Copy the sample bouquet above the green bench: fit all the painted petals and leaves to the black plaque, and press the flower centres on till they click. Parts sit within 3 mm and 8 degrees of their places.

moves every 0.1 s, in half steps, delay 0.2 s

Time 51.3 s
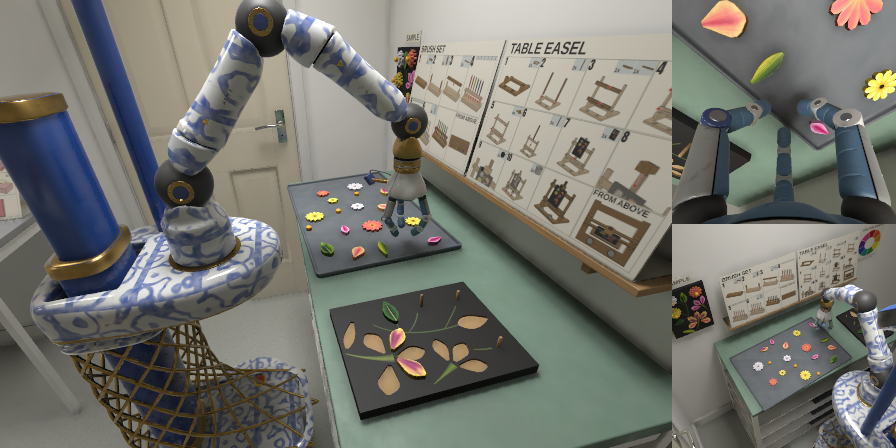C529 R537600423499600499586501551035t500474646i522513647m478513646e470491418

R513500623
R513500623502502499500
R515498620
R515498616502502499500
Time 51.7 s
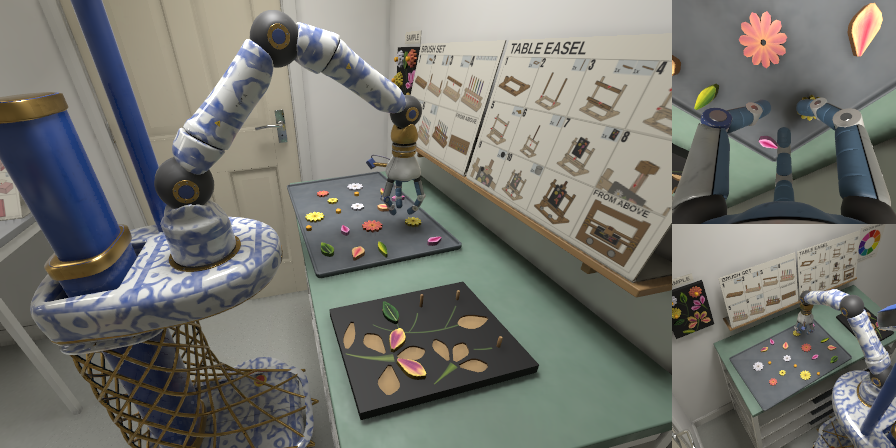C529 R540600450499600499587501549035t500474646i522513647m478513646e473496430

R514500605
R512502593502502499500
R509504580
R507508568
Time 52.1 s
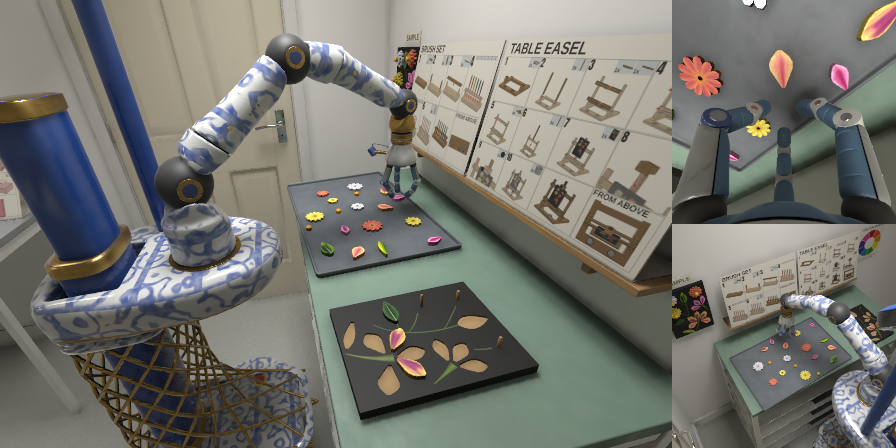C529 R544600478499600499588501548035t500474646i522513647m478513646e477509444

R507512550
R504516537
R502516518
R502512506
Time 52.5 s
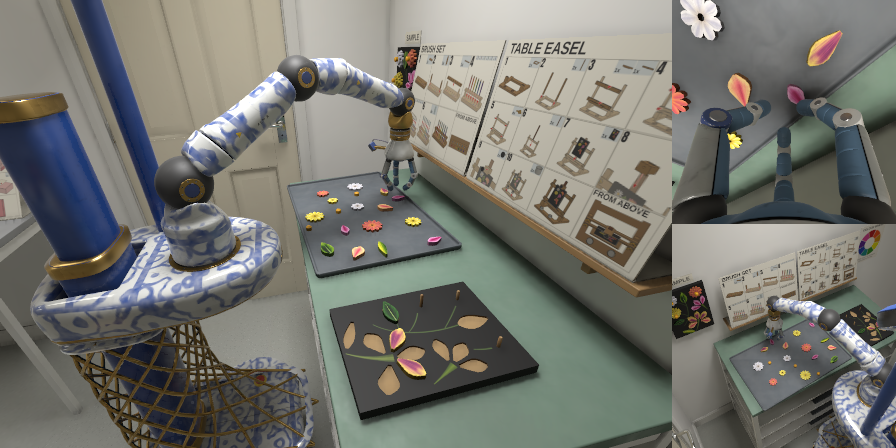C529 R545602490499600499588501547035t500474646i522513647m478513646e479516449

R501506502
R500504500500502500500
hold
R500502500
